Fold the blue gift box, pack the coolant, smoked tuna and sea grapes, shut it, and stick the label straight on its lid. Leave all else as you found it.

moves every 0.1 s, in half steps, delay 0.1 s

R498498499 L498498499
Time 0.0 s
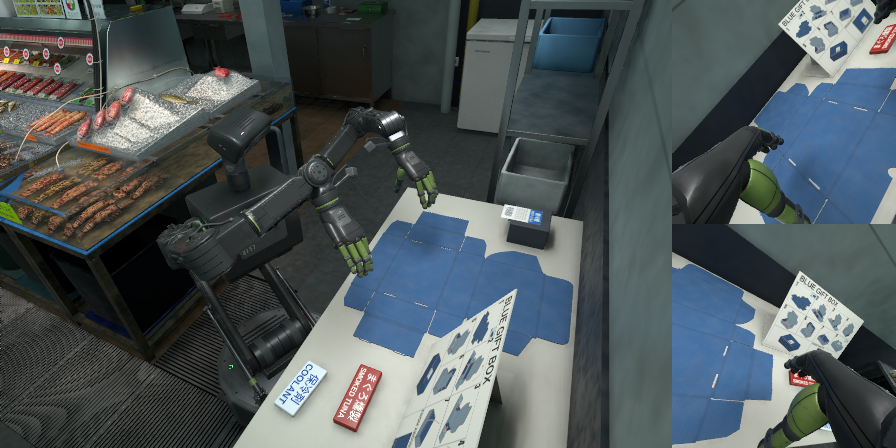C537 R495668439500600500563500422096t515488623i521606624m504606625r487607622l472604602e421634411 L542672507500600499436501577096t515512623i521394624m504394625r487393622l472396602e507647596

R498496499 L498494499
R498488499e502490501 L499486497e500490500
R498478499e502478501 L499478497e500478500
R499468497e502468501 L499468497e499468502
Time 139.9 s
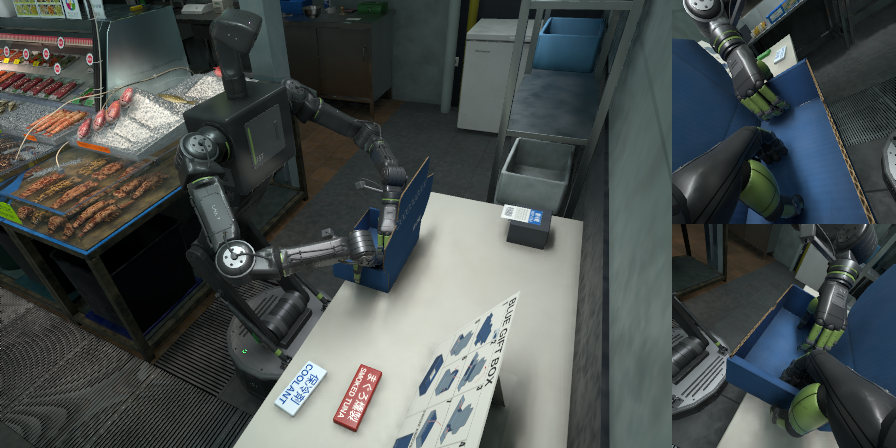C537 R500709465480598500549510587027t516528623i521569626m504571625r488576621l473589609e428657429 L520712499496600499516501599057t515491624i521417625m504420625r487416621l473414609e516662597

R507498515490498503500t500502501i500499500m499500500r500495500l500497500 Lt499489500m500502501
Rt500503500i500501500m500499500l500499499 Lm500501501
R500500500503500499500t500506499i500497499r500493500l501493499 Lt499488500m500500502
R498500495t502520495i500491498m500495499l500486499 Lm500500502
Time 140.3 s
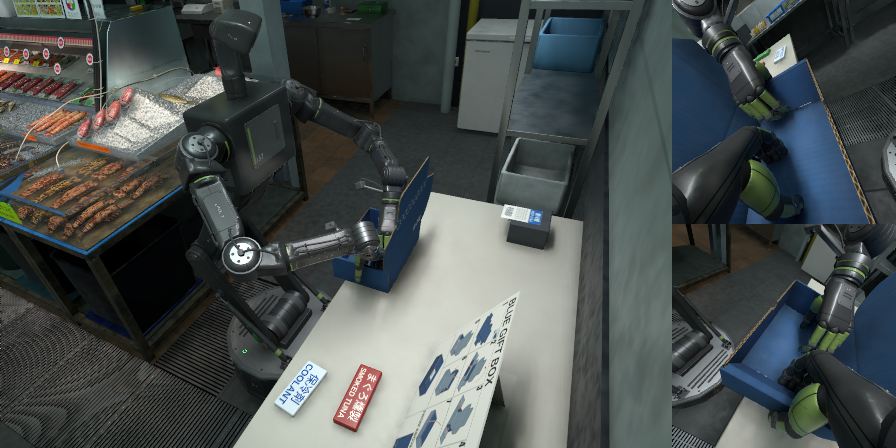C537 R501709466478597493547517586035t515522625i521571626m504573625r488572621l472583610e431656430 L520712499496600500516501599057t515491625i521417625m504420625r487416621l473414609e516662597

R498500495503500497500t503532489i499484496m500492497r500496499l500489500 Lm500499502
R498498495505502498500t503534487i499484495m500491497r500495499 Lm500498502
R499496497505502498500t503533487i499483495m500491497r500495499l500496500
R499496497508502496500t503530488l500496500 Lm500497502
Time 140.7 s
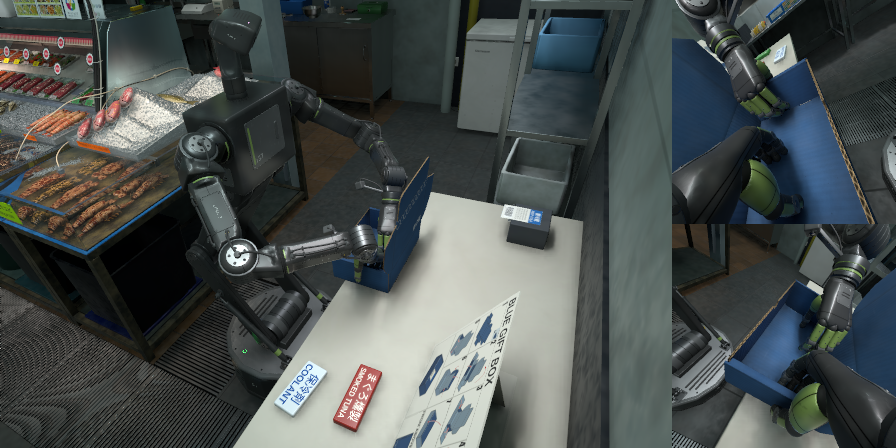C537 R500709465480598496548514587023t515529623i521566624m504569624r488569621l472570609e429656429 L520712499496600500516501599057t515490625i521417625m504420625r487416621l473414609e516662597

R501496498508500494500t504529488i500482495m501491498r500495499l500496500 Lt499488499m500496502
R500496500511502493500t504529488i500482494m501491498r500495499l500496500
R500496500511502493500i500483494r500496499l500496500 Lm500495502
R500494500510502495500t503527488i499483494m500493498l500496500 Lm500494502
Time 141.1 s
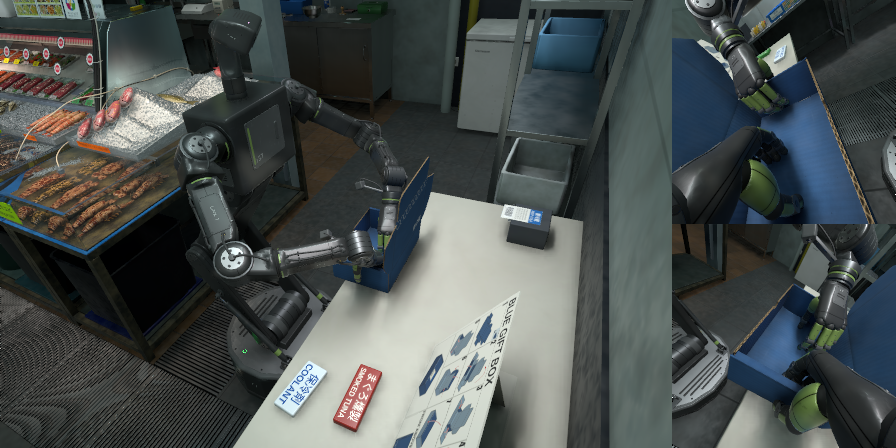C537 R499709463483599502549507587011t515536622i521561624m504563624r488564621l472565609e426657428 L520712499496600500516501599057t515490625i521417625m504420625r487416621l473414609e516662597

R502494501510502495500t503526488m500494498r500498500l500496500
Ri499485494m500494498 Lt499491499m500493502
R502496505503500497500t503525488l500498500 Lm500492502
R504496506t504526488i499484494m500493498r500498500l501498500 Lt500494499
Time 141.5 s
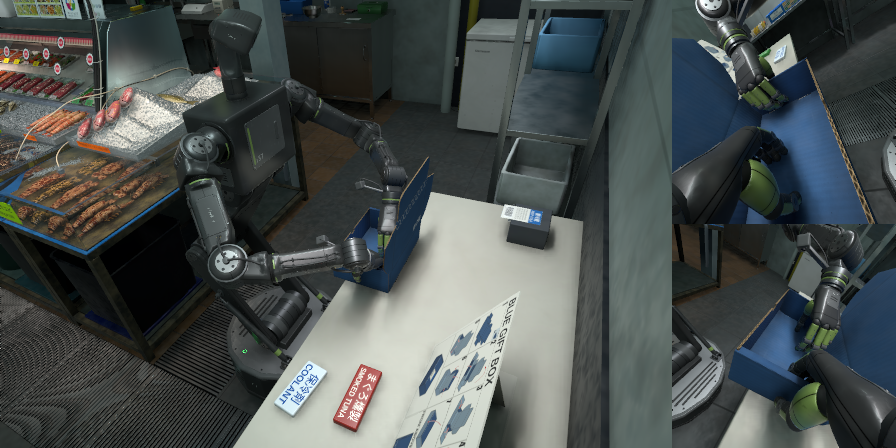C537 R499709463486599507551501586004t515539622i521558624m504559623r488561620l472561609e424658427 L520712499496600499516501599053t514486624i521417625m504419625r487416621l473414609e516662597

Lt500495500m500492503
Rl501497499 Lt500496500m500492503
Ri500484493r500498500 Lt500497501m500491503
Rt504525488i500485493 L496526505t500491500i500506500m500502502r500506500l500507500
R503498503t503523490i500487494l500499500 L497516503t500489500i500512500m500510501r500512500l500513500
R503500503t503521491i500488495m500495498 L497504501502500501500i500512500m500511500r500512500l500513500
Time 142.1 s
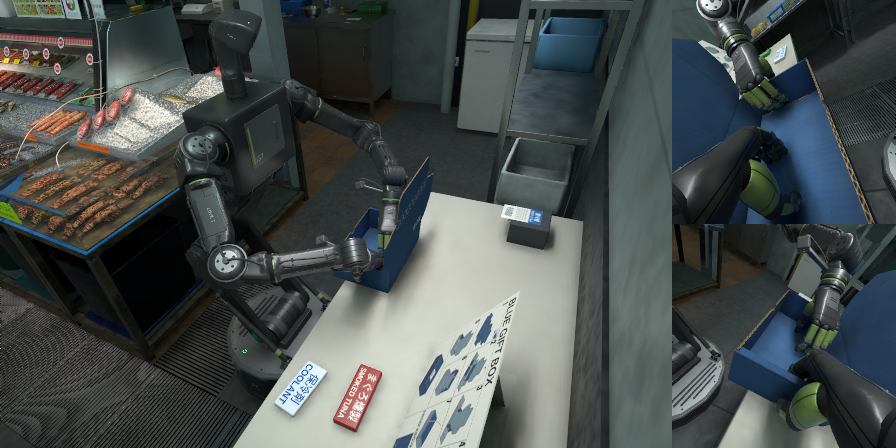C537 R499709463486599508551500586004t515539622i521557624m504558624r487559621l472559609e423658427 L520712499496600499516501599053t515486624i521417625m504419625r487417621l473415609e515662597

R502500501t502519492i500489495m500496498 L498486499502498501500t501497500i500502500m500502500r500505500l500504500
R500502500t502518493i500489496 L499464502502494501500t501489498i500506499m500505499r500504500l500503500
Rt502517494 L498430499501492503500t502480495i499510498m500505499
Ri499489496 L497410497501492503500t502477493i499513497m500508498
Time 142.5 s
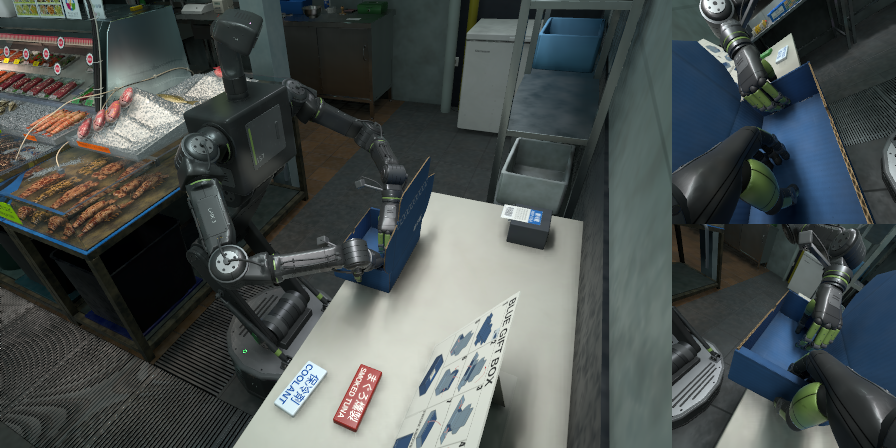C537 R500709463486599508550500586004t515539622i521557624m504558624r487559621l472559609e423659427 L520709499496600500514501599035t515476624i521427625m504426625r487428622l473426609e516661597

Rt502516494 L489406494500488500500t500505501i500499500m500499500
L478416490499482497500t499515504i501495502m500499501
L467442486496474494500
Rt501515494i499490496 L460470482493468495500i500498501m500501501
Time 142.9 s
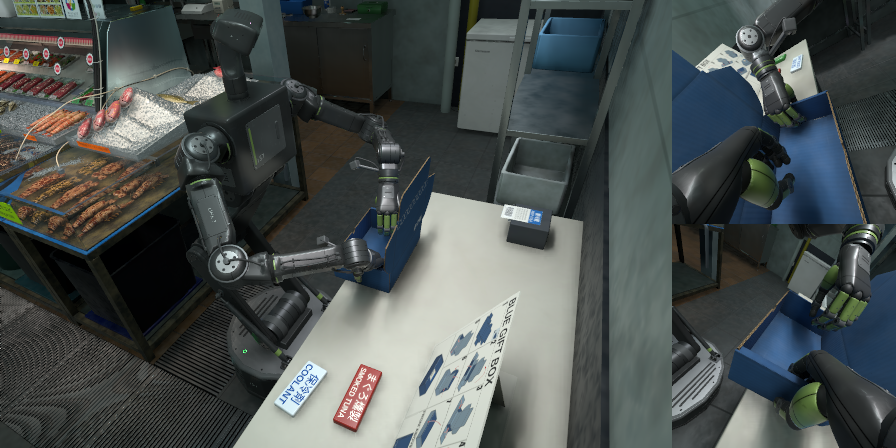C537 R500709463487599508550500586004t515539622i521557625m504559624r487559621l472559609e423659427 L518690497496600499504501600022t516468622i521433624m504430624r487430622l473428609e520655596

L457486478493466495500
L455492478495464496500
R497502501 L455494478493464495500
L457492478493464495500
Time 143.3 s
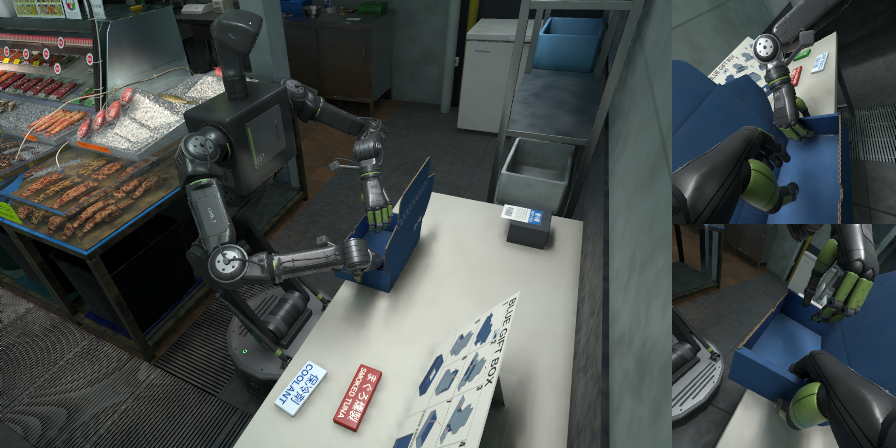C537 R500709463487599508550500586004t515539622i520557624m504559624r487559621l472559609e423659427 L509685493500600494479506598030t515475624i521431625m504430625r487430622l473428609e518659592

L454492480494464494500
L457492478494466494500
L455492478493466495500
Rt502514495m501495497r500498499l499498500 L454494473493466495500
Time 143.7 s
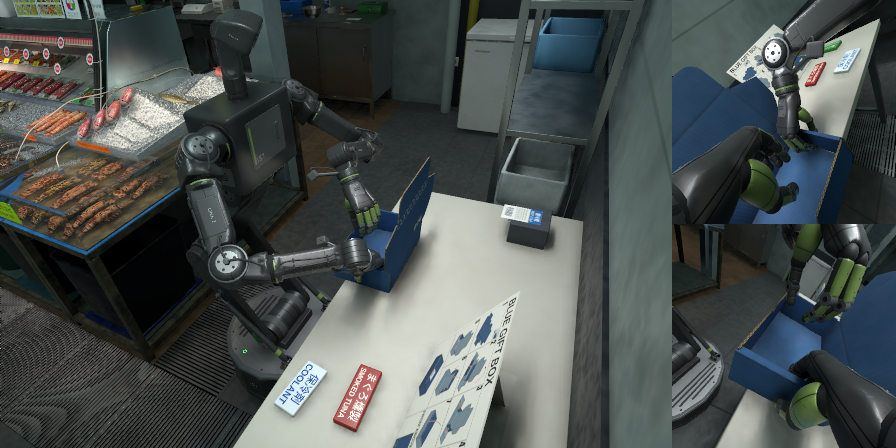C537 R500709463487599508550500586004t515539622i520558624m504559624r487559621l472559609e423659427 L500684488506599489455512588030t515475624i521431625m504430625r487430622l473428609e514665582

L454498463495472496500
L458504451497482497500e471510426
L464510447499492497500e474502436
Rt501515495i500489496m500494498 L471510450e478500448
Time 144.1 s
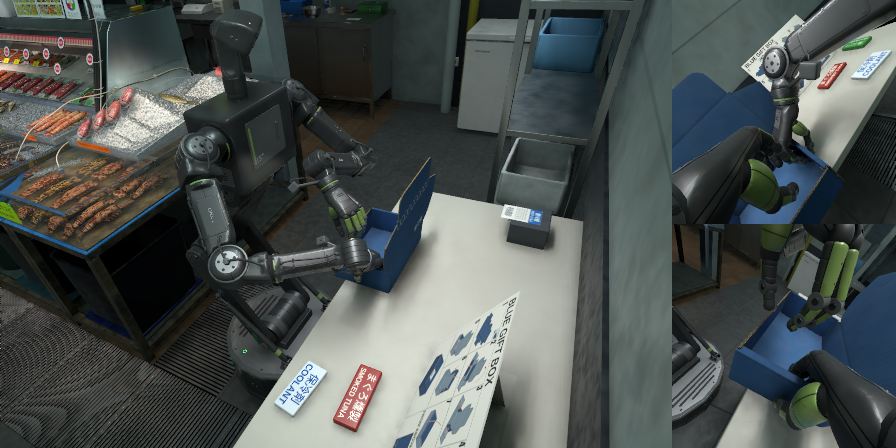C537 R500709463487599508550500586004t515538623i520557624m505558623r487559620l471559610e423659427 L490684480510599487438517576030t515475624i521431625m504430625r487430622l473428609e506670566

L483506471
hold
hold
hold
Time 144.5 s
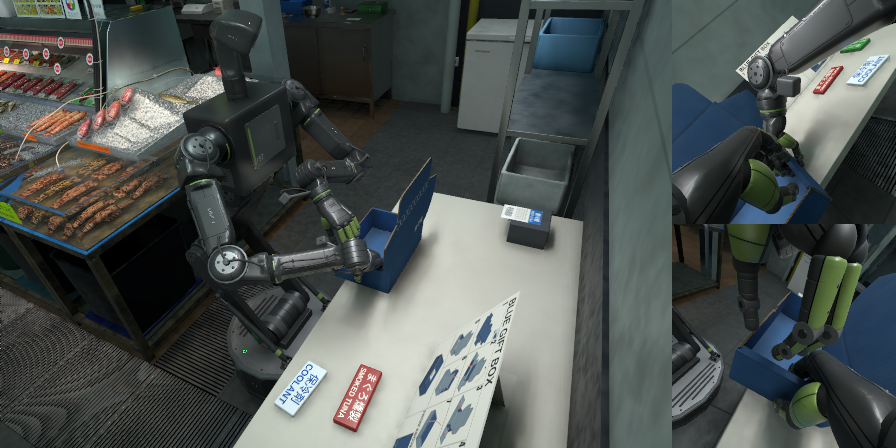C537 R500709463487599508550499586004t515539623i521558625m504558624r487559620l471558610e423659427 L486685472511599487437517576030t515475624i521431625m504430625r487430622l473428609e503670559

hold
hold
L499500504
Rm500494497l501498499 L500500506
hold
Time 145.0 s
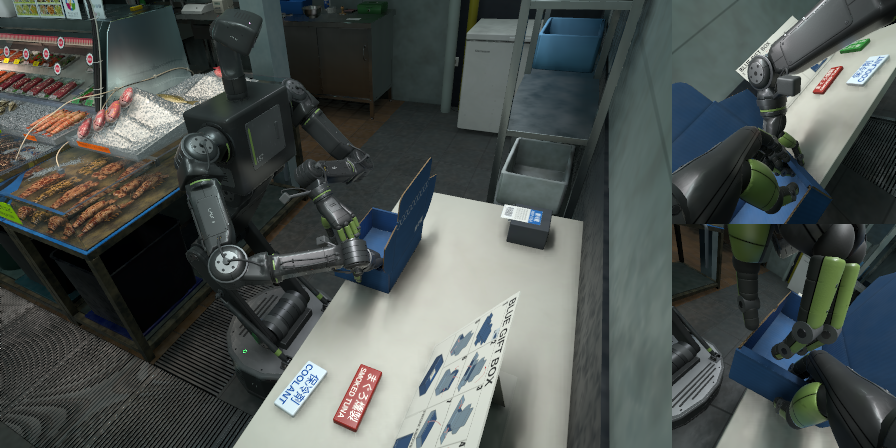C537 R500709463487599508550500586004t515538623i521557625m504558624r487559620l471558610e423658427 L486686473511599487437517576030t515475624i521431625m504430625r487430622l473428609e503670559

hold
hold
Lt504499501i500496501m500499500
Lt528485498i501477500m500488503r500495501l499499500
Lt547465485i503451491m499457502r498475502l496490500
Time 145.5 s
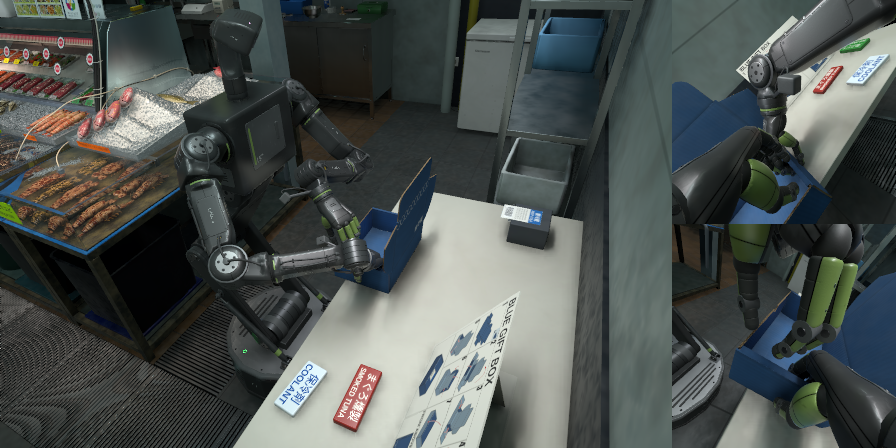C537 R500709463487599508550500586004t515538623i521557625m504558624r487559620l472558609e423658427 L486686473511599487437517576031t517475625i521429626m504430626r487430622l473428609e503670559

Lt547447468i505441479m500439492r496446493l492475495
Lt522439456i505450473m500437479r496435478l490460485
Lt494450461r497454478l492462479
Rt502518492i500490496m500497499r501499500 Lt490473478i501486488m500465479r498464477l495474481
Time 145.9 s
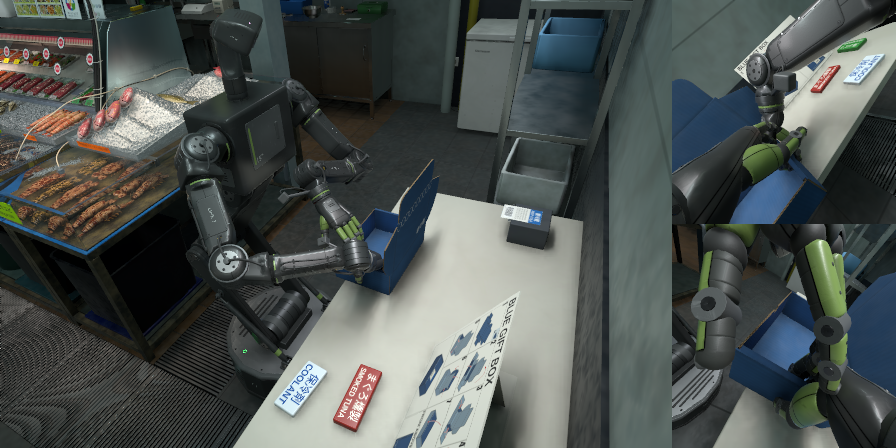C537 R500709461485598510552499586004t515538623i521558625m504558624r487559620l472558609e424658427 L485686474510599487438516576028t572416588i526365605m505381625r484382618l464396601e503671559

Rt502519492i499489496m500496499 Lt493492495i499501501m499473484r499491492l498489490
Lt500508506i494521518m498499499r500508506l499497497
Lt494521513i490553529m498545497r502546520l501516511
Lt481534511i492581522m499570471r506588501l509559514
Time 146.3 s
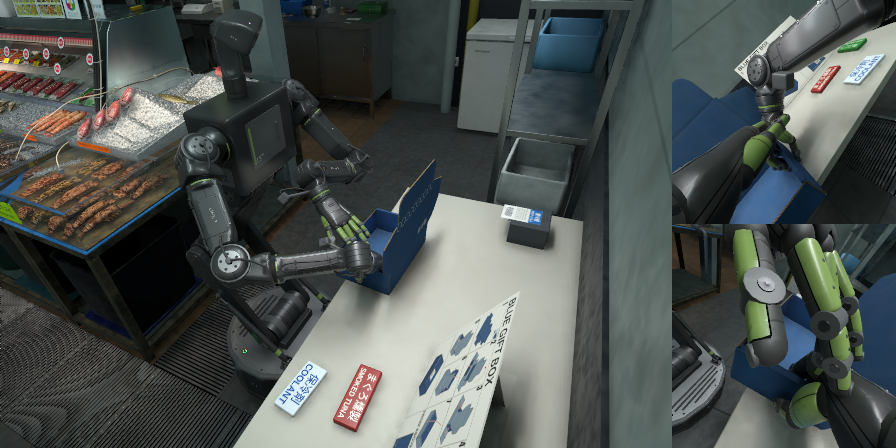C537 R500709462484598511551499586004t516539623i520558625m504558624r488559621l472557609e425658428 L485686473510599487438517576012t562404581i523369609m506384626r483364606l461379587e503671559

Lt466541501i495570510m501565453r507588463l516579485
Lt468539493i500542499r505556447l514562463
Lt473540491i501516497m502509475l510526463
Lt472542490i500509498l504504483
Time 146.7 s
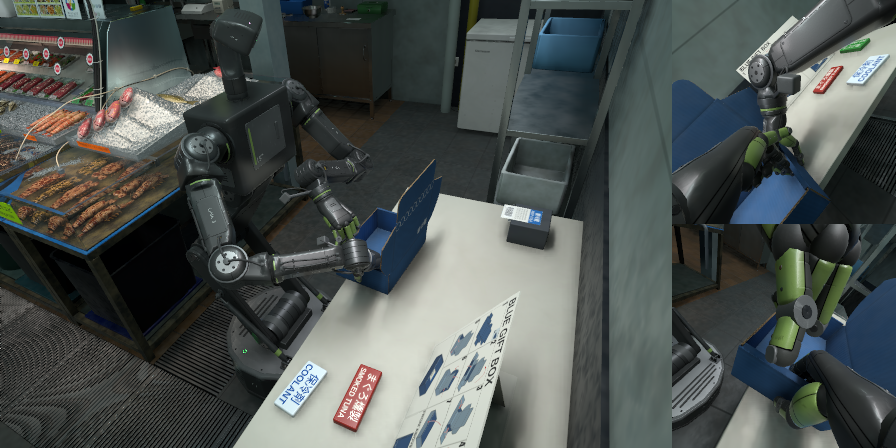C537 R500709463486599509551499586004t516540623i520559625m504559624r488559621l472557609e423659427 L486686473511599487437517576000t551413591i515438628m506455582r490460574l476460572e503670559

Lt474541491i499507498m500501494r500500496l501501494
R507502498 L508498496t474541491i499505498l500500495
R523502489 L523498489t473542490i498505498l500499496
R536500481 L535498485t483544484i497503499l500500498
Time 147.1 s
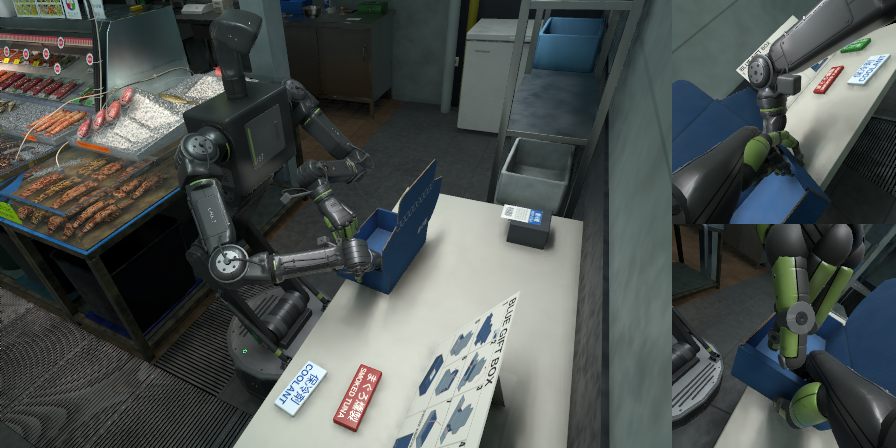C537 R501709462486599509550499586004t516540623i520559625m504559624r488559621l472557609e424658428 L488686472511599487437517576000t537410594i516445626m506456575r490460566l477461560e504670559

R543500479498500499500 L542500483500498500500t488538494i498504499
R543500479 L541500480t494513498i497500500
R543500479 L538500482t497503499i498503499
R543498479 L536498481498500499500t499502499
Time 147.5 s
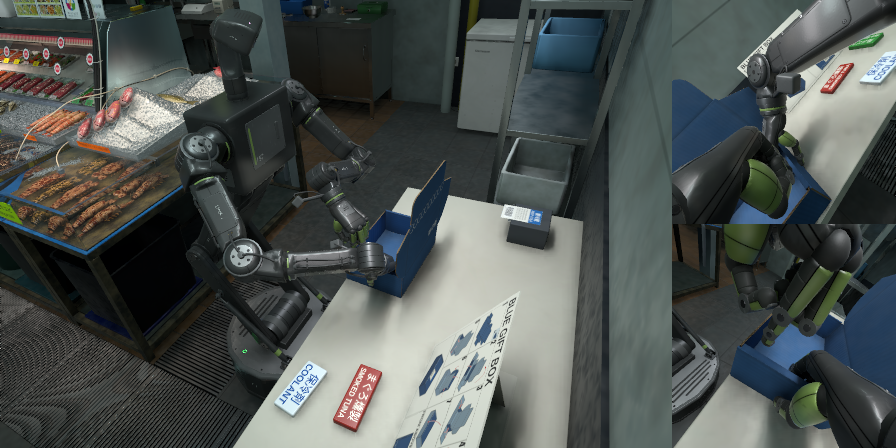C537 R509709458486599508550500587004t516539623i520558625m504559624r488559621l472557609e432657431 L496686468511599487437517576000t525455581i517450625m506456574r490460566l477462559e505668559

R541498479500500500500 L538500484t498501499i499501499e511486498
R532498486 L527498488t498501500i499501499e511486500
R515498495498500499500 L514498496t498500500
Lt498500500i499500500
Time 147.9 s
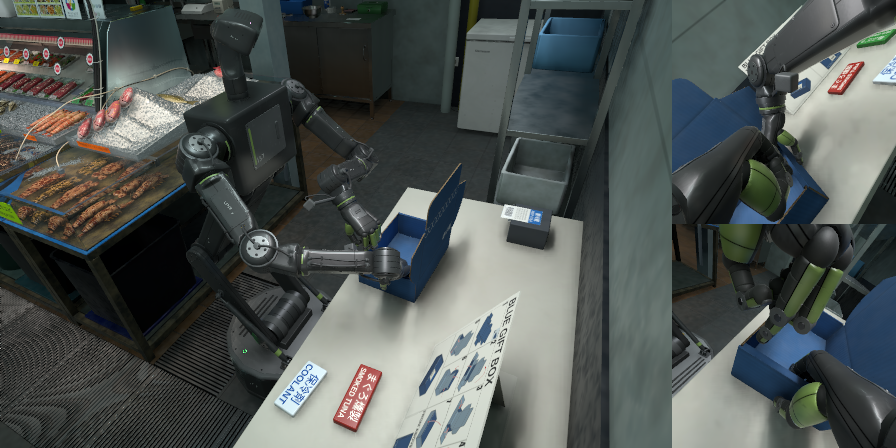C537 R517709453486599509550500587004t516539623i520559625m504559624r488559621l472557609e441654435 L503686464511599487437517576000t524456580i517451624m506456574r490460566l477462559e507666559

hold
hold
Li500501500
L499498502t499500500
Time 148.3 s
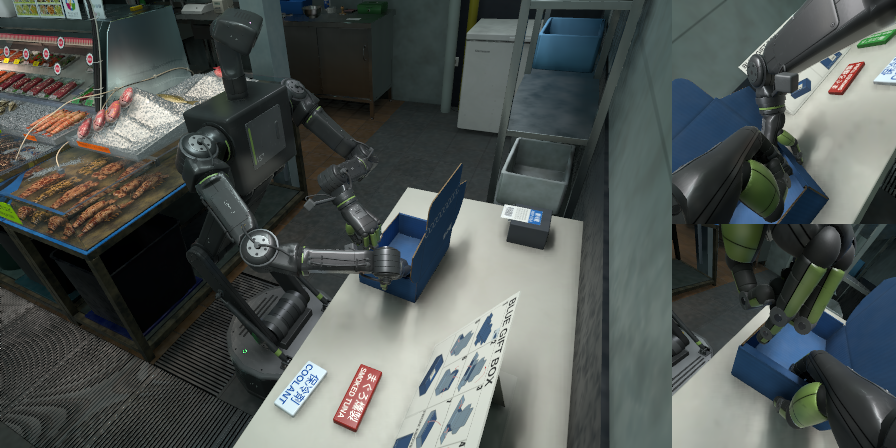C537 R517709453486599508550500587004t516540623i520559625m504559625r488559621l472557609e441654435 L503686464511598487437517575000t522456580i517451625m506456574r490460566l477462559e507666559

R496498505 Li500502500
R496496505i500487495m500494497r499499500 Li500501500
hold
hold
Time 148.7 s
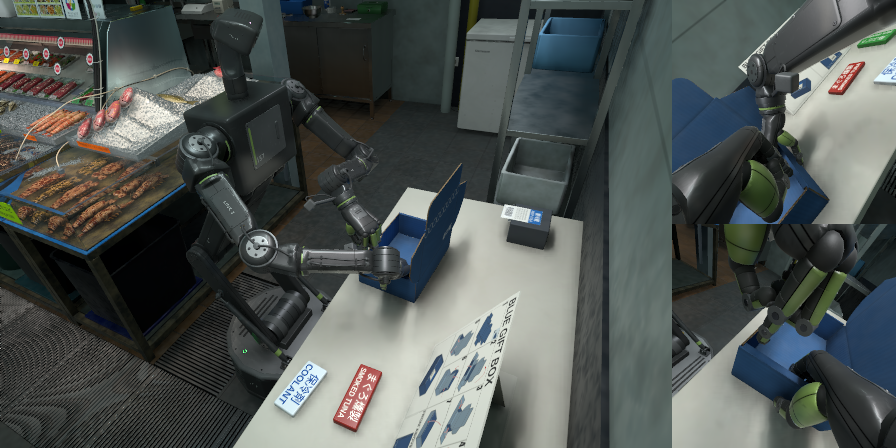C537 R517709454486599508550500587004t516539623i520559625m504558624r488559621l472557609e441654435 L503686464511598487437517575000t521456580i517453624m506456574r490460566l477462559e507666559

L505506504500508500500
L511518506500516500500
L511526506500512500500
R499498504 L505526504
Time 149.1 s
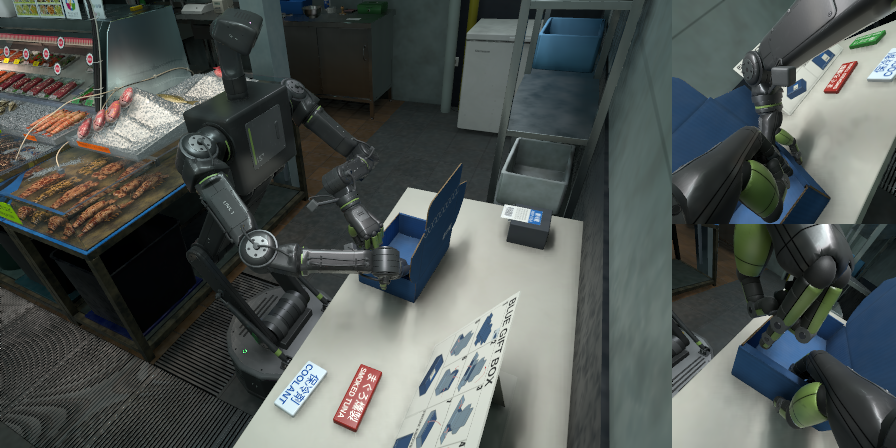C537 R517709454486599508550500587004t516539623i520559625m503558624r487558621l472557609e441654435 L505689464510599486442517580000t521456580i517452625m506456574r490460566l477462559e508666561

R499500504496500501500 L501522503500502500500
R499502504492500504500 L499518502
R499502502492500506500t501517493i500487495r501498500 L497524503
R499504502491500507500 L497530503
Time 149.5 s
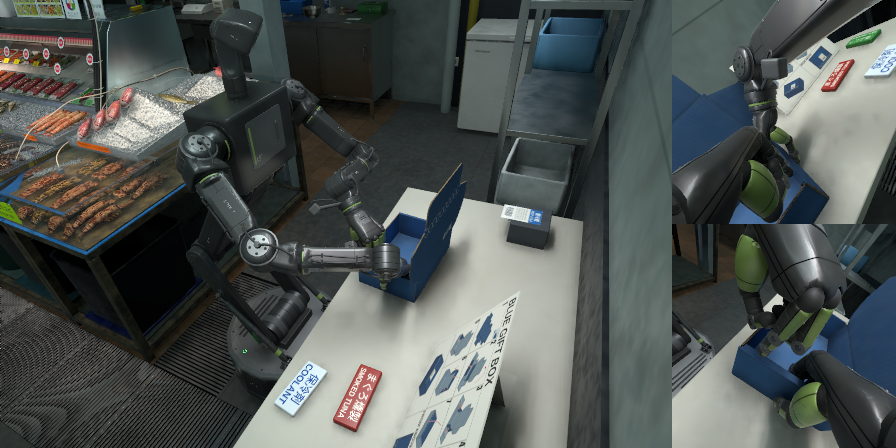C537 R517709454485599505550504587004t516539623i520559625m503558624r487558621l472557609e441654435 L506692464511598485443518580000t521456580i517454624m506456574r490460566l477462559e508667563

R499506502489500507500 L496536505
R499508502490500505500 L496542505
R499510502492500506500 Li499497501
R499510502492500506500 Li499496501
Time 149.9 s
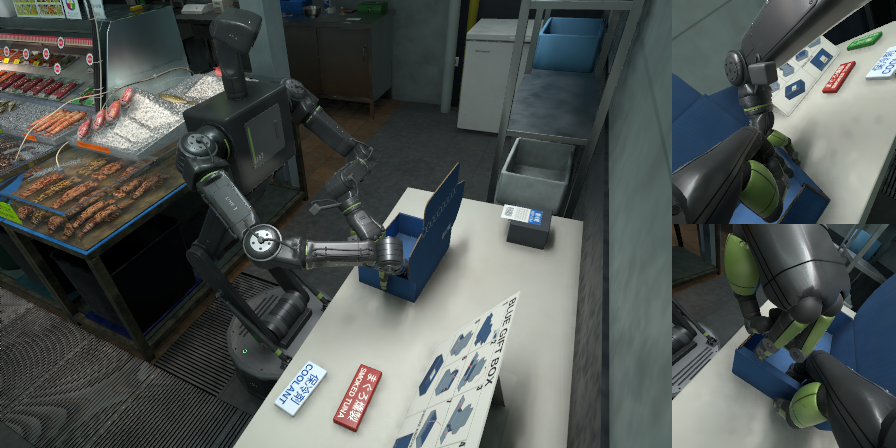C537 R517709454481598498550512586004t516539623i521558625m503558624r488558621l472557609e444652436 L506692464511598483444520580000t521456580i518455623m506456574r490460566l477462559e507668563

Li499495502
R498510499
R498510499499500502500t500519492i500489496m501496499 Li499497501
Li499496501
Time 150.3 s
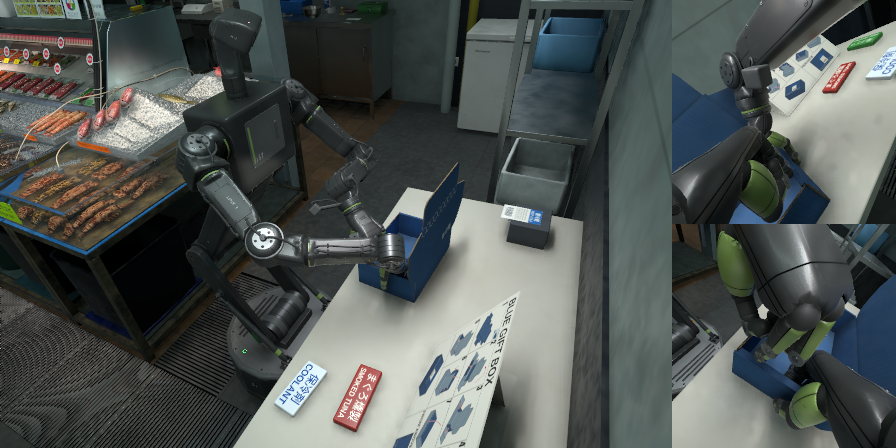C537 R517710454479598495550515586004t516538623i521558625m503558624r488557621l472556609e445652437 L506692464511598483444520580000t521456580i518455623m506456574r490460566l477462559e507668563

hold
Rt500518493i499490496 L496524505i499496502
Rt500513496i499492498m500497499 L495506507i499494502
R497502501502500501500t500505499i500497500m500499500 L500482511
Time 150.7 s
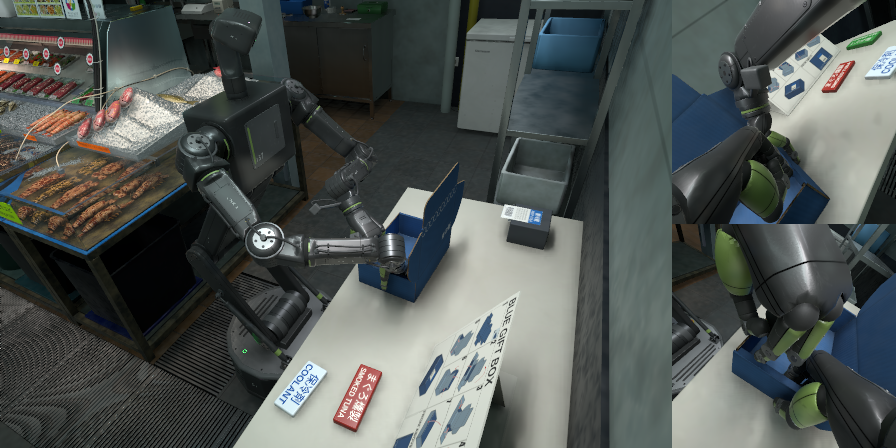C537 R517710454479598495550515585004t516538623i521558625m504558624r488557621l472556609e445652437 L506692464510598485443519580000t521456580i517453624m506456574r490460566l477462559e508668563

R498496506501502498500t500499500i500501500m500501500r500501500l500501500e494496492 L508458520502500501500i499496501e521480507
R499494508503506497500t500497500i500503500m500503500r500504500l500504500 L522448540501508503500i500503500
R500492511503508497500t500496500i500506500m500506500r500506500l500506500 L536458561504516506500
R502492511505508498500t499482500i500518499m500516500r500515500l500518501 L549474577506522506500i501504499
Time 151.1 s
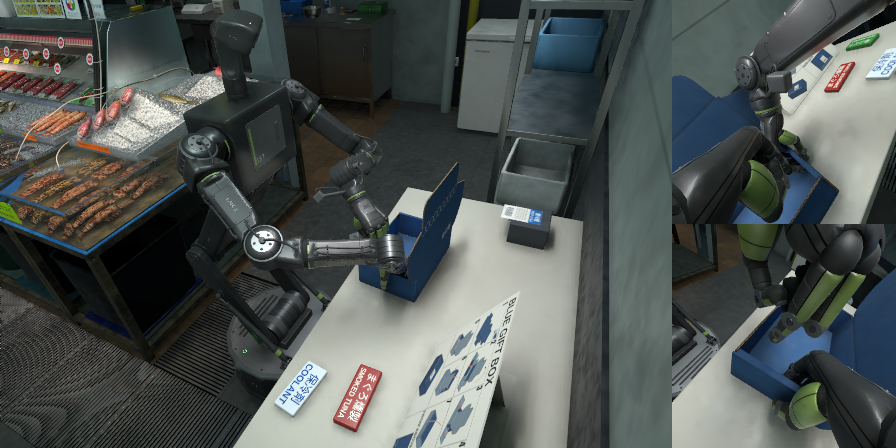C537 R517709455480598497552513584010t516535624i521560625m504560624r488560621l472559609e444651435 L509685470508599487446516583000t521456580i517450625m506456574r490460566l477462559e512664566

R503492510506506496500t499466499i500526500m500525501r500528500l498526501 L556486583506526508500i500503499
R502492507506504496500t499470500i500527500m500522501r500526501l499526500 L561492585507528509500i500501500
R502490505505502498500t500481500m500518500r500518500l500519498 L560494583507528509500
R502490505505502498500r500508500l502509498 L560494583507528509500i500499501e515460584
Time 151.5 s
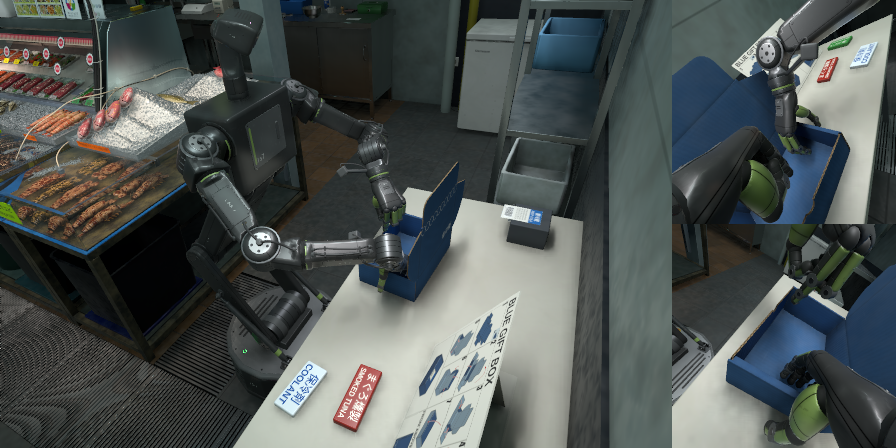C537 R518708457482598502556508583066t515504624i522588626m504584625r488587622l471587610e442652435 L522682488501600491463508593000t521456580i517453624m506456574r490460566l477462559e519658586

R501490504504500495500l501504498 L560494583507528509500e510460574
R499492504503500497500i499500500m500502500 L560494583507528511500e505464563
L554496576506526508500
Rl500501500 L532494547502518505500
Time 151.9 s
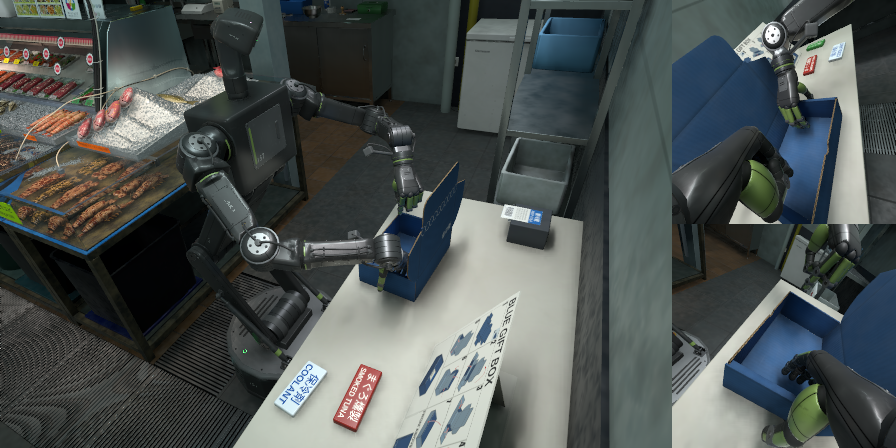C537 R519706457484599505556505583075t515501624i521592625m504591625r488592622l472593607e442653434 L535682506493600497482502598000t521456580i518454624m506456574r490460566l477462559e521650602

hold
hold
hold
hold
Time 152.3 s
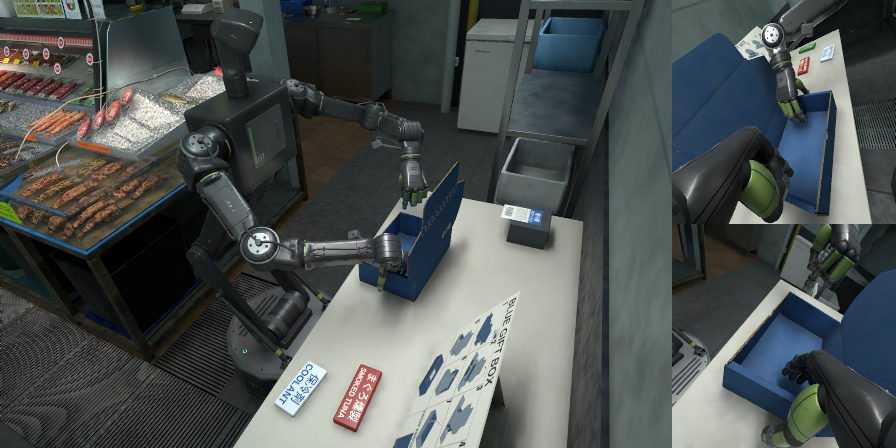C537 R519706457484599505556505583075t515501624i521591625m504592625r488592622l472594608e442653434 L538681510491600498488501599000t521456580i518454624m506456574r490460566l477462559e521648606

hold
hold
L496500499
hold
hold
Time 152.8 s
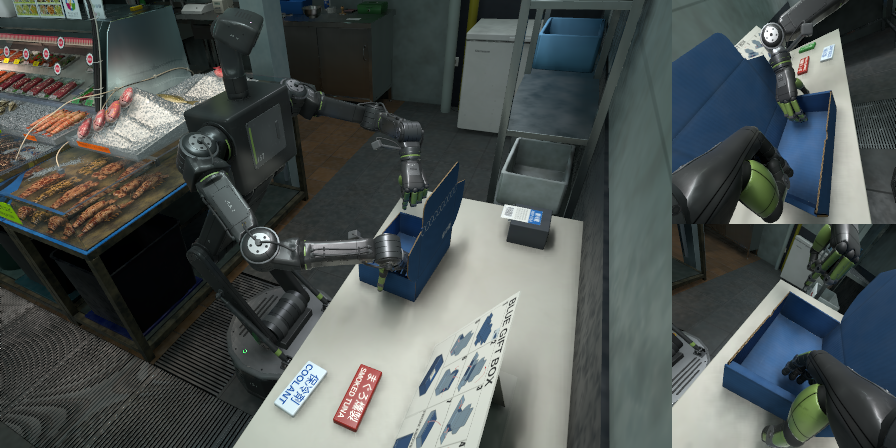C537 R519706458484599505556505583075t515501624i521591625m504592625r488592622l472594608e442653434 L538682509491600498488500599000t521456580i518454624m506456574r490460566l477462559e521648606

hold
Lt500499502i499495501
Lt499501518i499485504m499499511r500501505l500500501
Lt497519538i498463505m498490532r500499524l501503514
Lt494542541i502453502m498461547r498473550l499490539
Lt495553526i503460498m498441539r498446550l495457547
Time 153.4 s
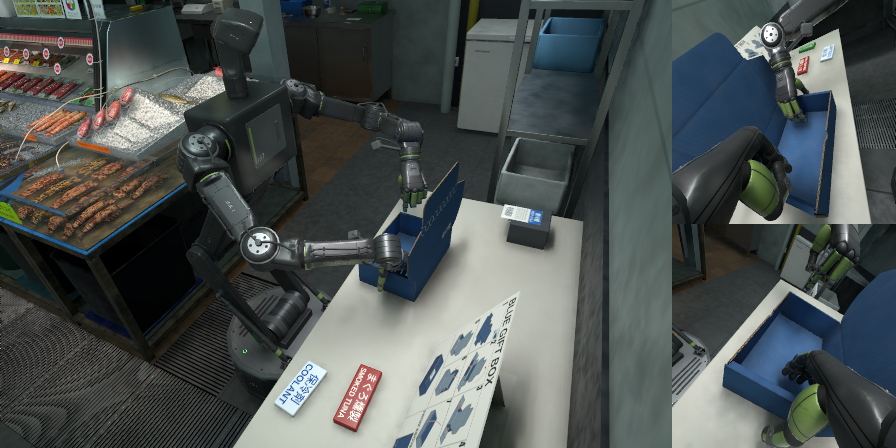C537 R519706458484599505556505583075t515501624i521591625m504592625r488592622l472594608e442653434 L538682509491600498488500599000t520458598i516440628m505456587r490461573l478463562e521648606

Lt498536509i505477497m500447520r497436530l493437530
Lt500519498i503485496m501472503r500456507l495444506
Lt500507498m500490499r500484499l500475496
Lm500497499r501493499l501491496
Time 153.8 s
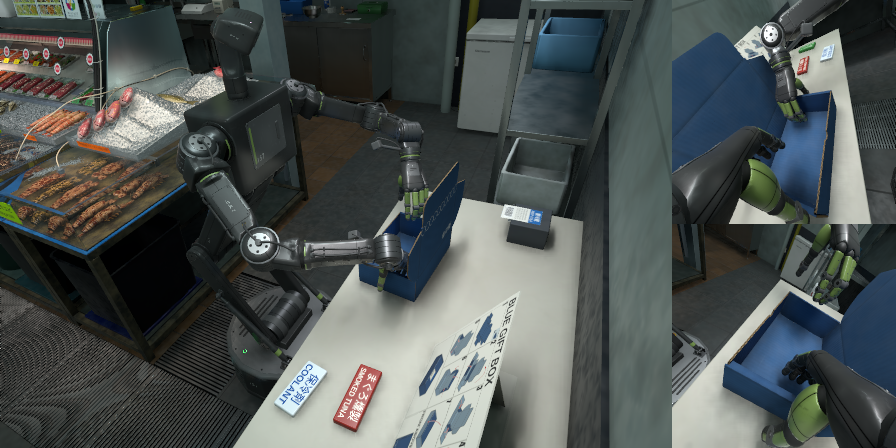C537 R519706457484599505556505583075t515501624i521591625m504592625r488592622l472594608e442653434 L538682509491600498488500599093t516507625i521401626m504397626r487400623l472407607e521648606

Ll500495497
hold
hold
hold
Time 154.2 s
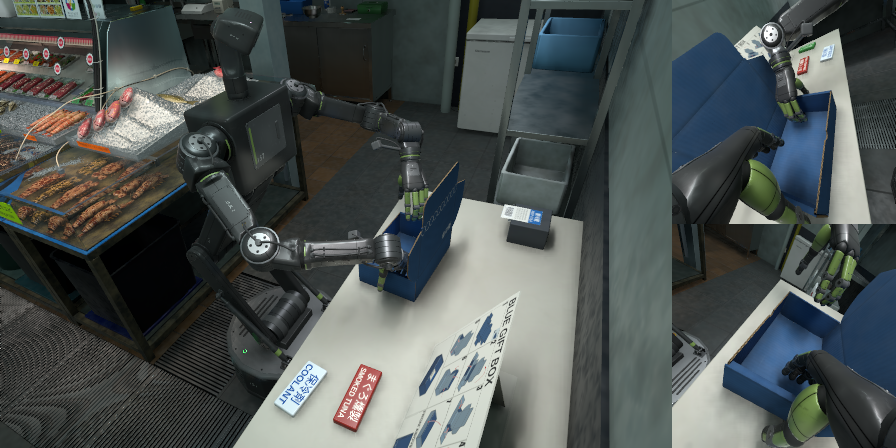C537 R519706457484599505556505583075t515501624i521591625m504592625r488592622l472594608e442653434 L538682509491600498488500599096t515512623i521397625m504394625r488393622l472398604e521648606

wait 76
L509496510505514498500t500492501i500503500m500505500r500505500l500503502
L519496519510530495500i500503500
L522494521511536493500i500502500m500505500
L521494520509536493500m500505500r499503499
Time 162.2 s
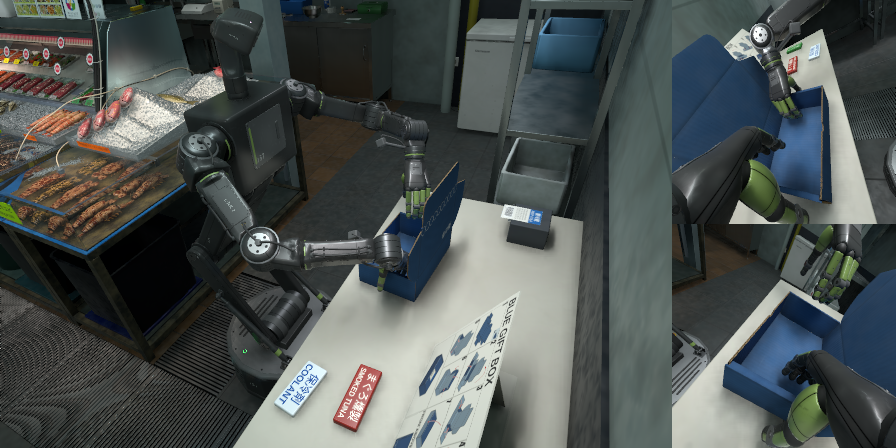C537 R519706458484599505556505583075t515501624i521591625m504592625r488592622l472594608e442653434 L541682512494600504502496600089t515505624i521404627m504398625r488398622l472401605e522647604

L521494520509534493500r499503499
L520496522511534493500i500495498r500504500
L522494522512536491500t500495501r500502500
L522496522511536493500t500500501i500497498
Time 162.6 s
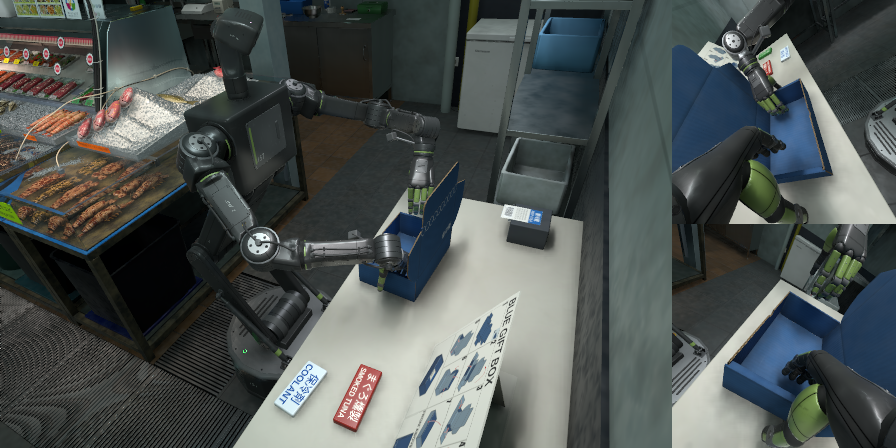C537 R519706458484599505556505583075t515501624i521591625m504592625r488592622l472594608e442653434 L546681517501599513527487595085t515504624i520405627m504402625r487401622l472401605e524644601

L522498522511534493500i501496498
L522506522509532493500t500502500i501496498
L516522521506522494500i501495498
L511536517503512497500i500495498
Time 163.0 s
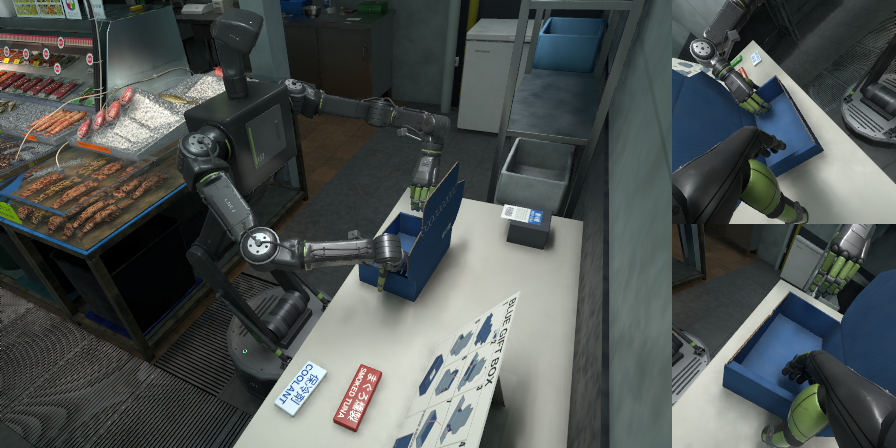C537 R519706457484599505556505583075t515501624i521591625m504592625r488592622l472594608e442653434 L552682522511598518549479585085t515504625i521405627m504402625r487402621l472401605e526641597

L505526510i500495498
Li500495498
L496498499
hold
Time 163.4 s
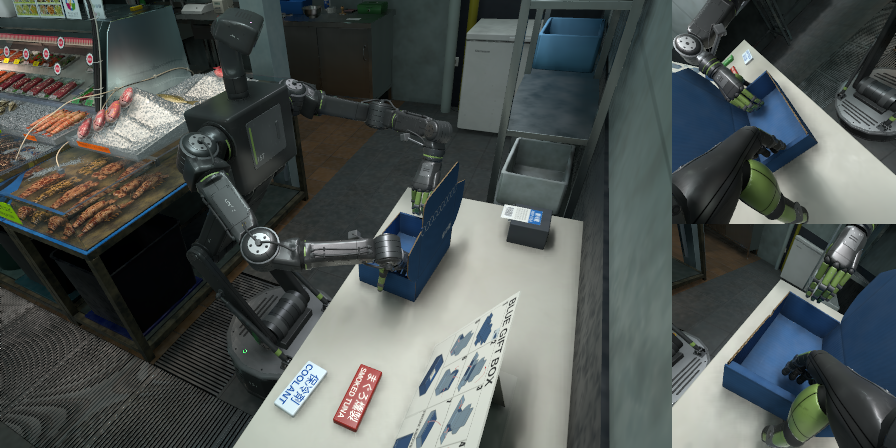C537 R519706458484599505556505583075t515501624i521591625m504592625r488592622l472594608e442653434 L553687524512597519551478583085t515504625i521404627m504402625r487402621l472401605e525643597

Li500496498
Li500496498
Li500496498
L498496499i500496498
Li500496498
hold
Li501495498
Li501495498
L497502501
L496512499i500496498
